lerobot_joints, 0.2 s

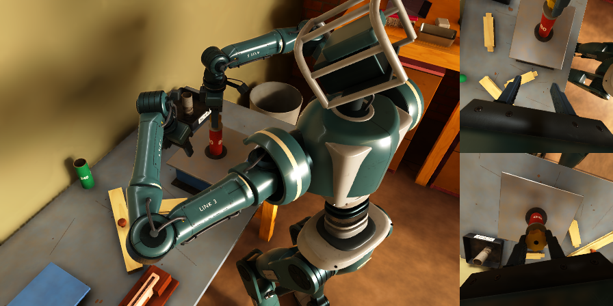R joints 110 -13 -94 72 -69 88 31, 381 157 248, 0 0 -100, -79 61 0, 36. L joints 84 97 -58 129 -63 92 -28, 302 329 281, 15 -31 -94, -90 -43 0, 60. Torso joints 383. Base. Camera -364 644 991, 57 -42 -71, -58 -82 2
{"right_j1.pos": 109.9, "right_j2.pos": -12.9, "right_j3.pos": -93.9, "right_j4.pos": 72.0, "right_j5.pos": -69.0, "right_j6.pos": 88.0, "right_j7.pos": 31.3, "right_grip.pos": 33, "left_j1.pos": 83.6, "left_j2.pos": 97.1, "left_j3.pos": -57.8, "left_j4.pos": 128.7, "left_j5.pos": -62.6, "left_j6.pos": 91.6, "left_j7.pos": -27.8, "left_grip.pos": 54, "t1.pos": 383.0, "forward.pos": 0.0, "left.pos": 0.0, "turn_left.pos": 0.0}

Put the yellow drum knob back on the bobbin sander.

{"right_j1.pos": 112.5, "right_j2.pos": -12.7, "right_j3.pos": -97.5, "right_j4.pos": 72.6, "right_j5.pos": -65.1, "right_j6.pos": 84.6, "right_j7.pos": 56.7, "right_grip.pos": 1, "left_j1.pos": 83.7, "left_j2.pos": 96.9, "left_j3.pos": -57.7, "left_j4.pos": 128.6, "left_j5.pos": -62.6, "left_j6.pos": 91.7, "left_j7.pos": -27.7, "left_grip.pos": 54, "t1.pos": 382.6, "forward.pos": 0.0, "left.pos": 0.0, "turn_left.pos": 0.0}
